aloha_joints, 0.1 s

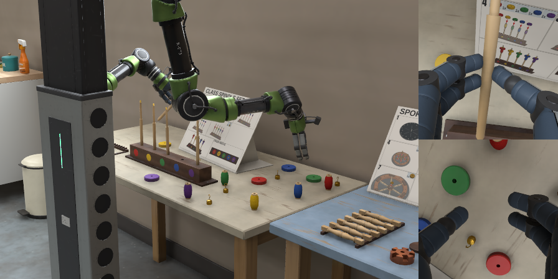R joints 29 5 90 38 -61 108, 554 -420 132, 23 -13 -96, -86 -49 -13, 41, tips 0 -30 145, 12 28 147, -12 28 147. L joints 13 -9 116 46 -86 65, 525 223 231, 60 1 -80, -5 -100 -6, 7, tips 0 11 145, 12 -13 147, -12 -13 146. Torso joints 741. Base. Camera -1169 -1586 740, 70 66 -26, 69 -73 0
[0.234, -0.148, 2.023, 0.800, -1.502, 1.128, 0.06, 0.000, 0.011, 0.145, 0.012, -0.013, 0.147, -0.012, -0.013, 0.146, 0.507, 0.081, 1.565, 0.661, -1.067, 1.889, 0.32, 0.000, -0.030, 0.145, 0.012, 0.028, 0.147, -0.012, 0.028, 0.147, 0.741, 0.000, 0.000, 0.000]

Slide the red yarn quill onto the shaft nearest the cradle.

[0.242, -0.149, 2.022, 0.806, -1.506, 1.122, 0.00, 0.000, 0.004, 0.142, 0.012, -0.005, 0.144, -0.012, -0.006, 0.143, 0.502, 0.076, 1.573, 0.656, -1.066, 1.894, 0.32, 0.000, -0.030, 0.145, 0.012, 0.029, 0.146, -0.012, 0.028, 0.147, 0.741, 0.005, -0.019, 0.001]
